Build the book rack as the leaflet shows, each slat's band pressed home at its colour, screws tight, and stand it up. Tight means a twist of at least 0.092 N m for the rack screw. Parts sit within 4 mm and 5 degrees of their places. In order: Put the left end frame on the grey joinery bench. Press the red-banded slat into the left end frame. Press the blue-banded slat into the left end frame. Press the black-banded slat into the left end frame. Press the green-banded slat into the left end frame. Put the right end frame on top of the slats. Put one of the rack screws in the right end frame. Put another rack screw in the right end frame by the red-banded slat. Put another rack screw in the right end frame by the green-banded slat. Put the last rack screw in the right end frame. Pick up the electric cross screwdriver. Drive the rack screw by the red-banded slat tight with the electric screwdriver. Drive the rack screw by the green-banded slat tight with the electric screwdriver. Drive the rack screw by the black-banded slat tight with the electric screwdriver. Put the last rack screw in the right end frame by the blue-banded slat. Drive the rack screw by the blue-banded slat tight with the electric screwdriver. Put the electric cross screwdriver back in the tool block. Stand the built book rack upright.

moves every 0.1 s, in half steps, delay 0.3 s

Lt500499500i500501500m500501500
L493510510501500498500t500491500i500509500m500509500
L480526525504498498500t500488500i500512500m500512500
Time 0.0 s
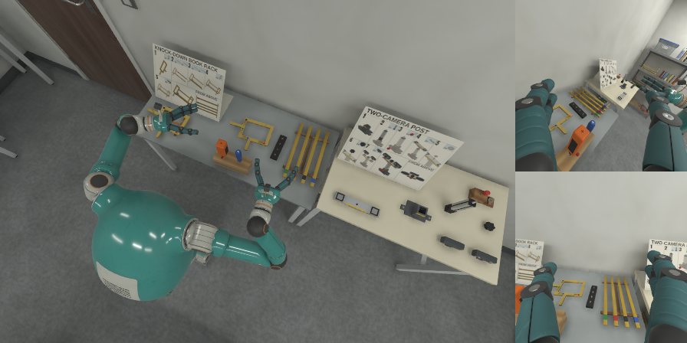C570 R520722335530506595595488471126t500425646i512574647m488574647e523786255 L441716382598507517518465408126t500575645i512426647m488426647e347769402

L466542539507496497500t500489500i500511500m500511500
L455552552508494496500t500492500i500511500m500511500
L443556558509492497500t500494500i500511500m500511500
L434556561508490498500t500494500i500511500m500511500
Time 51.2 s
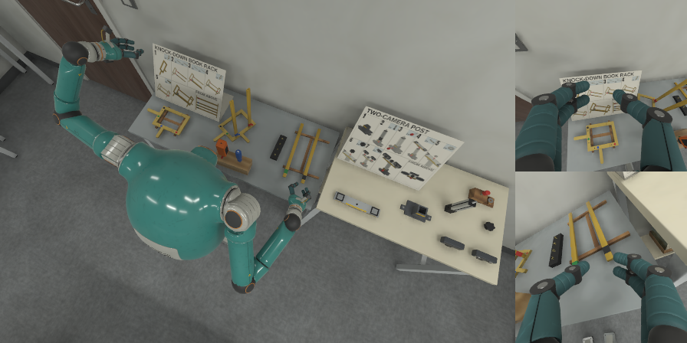C570 R557799333529555578576536446034t500474645i512525646m488525646e490769234 L380699451546557567582500443033t500526645i512476647m488476647e313724387

R484510399506524516500e436446473
R480506406506522512500e432450482
R479504418506518509500
R482504434505514506500
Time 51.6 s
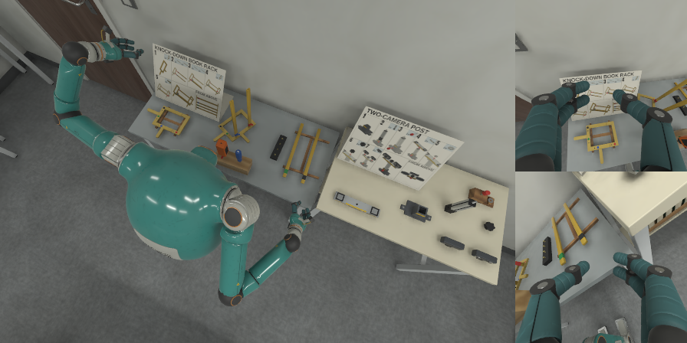C570 R557803310534559574558549435034t500474645i512525646m488525646e479758225 L380699451546557567583500443033t500526645i512476647m488476647e313724387

R487502455504510505500
R493502478
R497502493
hold
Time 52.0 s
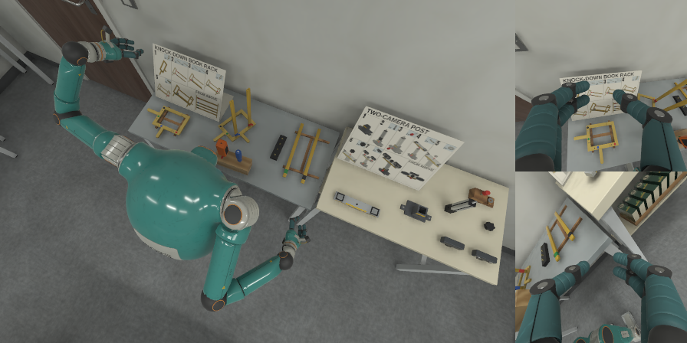C570 R553804293540558571546555430034t500474645i512525646m488525646e465748222 L380699451546557567583500444033t500526645i512476647m488476647e313724388

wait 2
B501497496
B502492488
B504486479
B505481472
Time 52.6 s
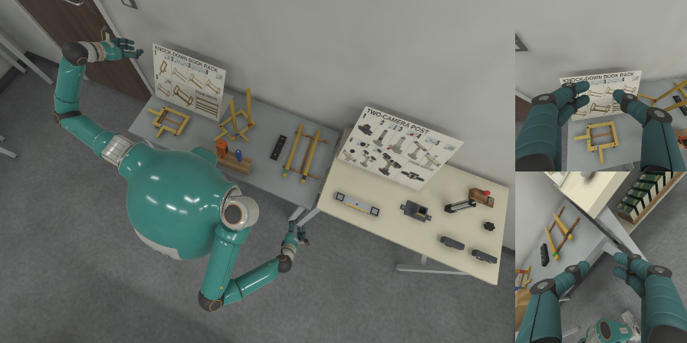C570 R552804291540558571544556430034t500474645i512525646m488525646e463747222 L380699451546557567583500444033t500526645i512476647m488476647e313724388

B506477465
B507473459
B508469453
B509466450
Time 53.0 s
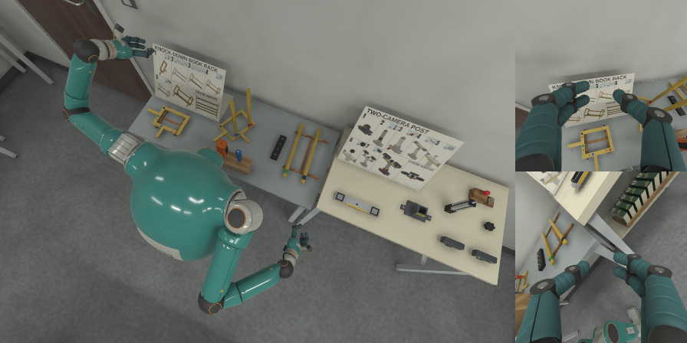C570 R556804284544558569540556427034t500474645i512525646m488525646e463747220 L394699453550557565579500439033t500526645i512476647m488476647e324724393

B509465448
B509464446
B508465447
B508466448
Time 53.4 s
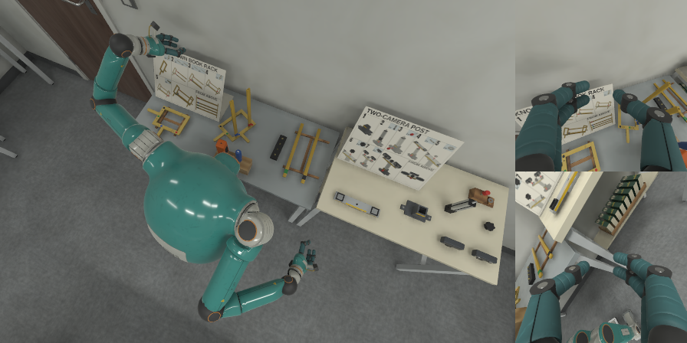C570 R565804264553558562530556422034t500474645i512525646m488525646e464747214 L428699454559558557570500428033t500526645i512476647m488476647e349724405

B508468450
B508470455
B507474461
B506478468
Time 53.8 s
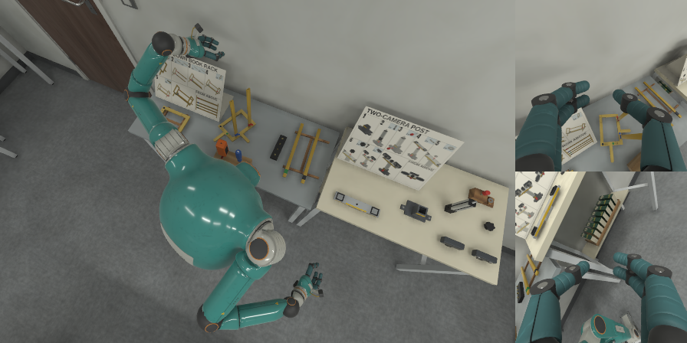C570 R571804239562558552517556419034t500474645i512525646m488525646e463747206 L467699450567558547557500418033t500526645i512476647m488476647e382724414

B504483475
B503489482
B502495490
R499498502
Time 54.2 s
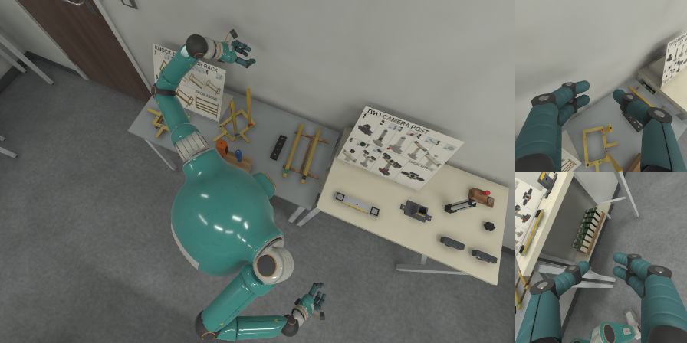C570 R573804220568558544506556417034t500474645i512525646m488525646e461747201 L496699442572558538546500411033t500526645i512476647m488476647e407724417

hold
hold
hold
hold
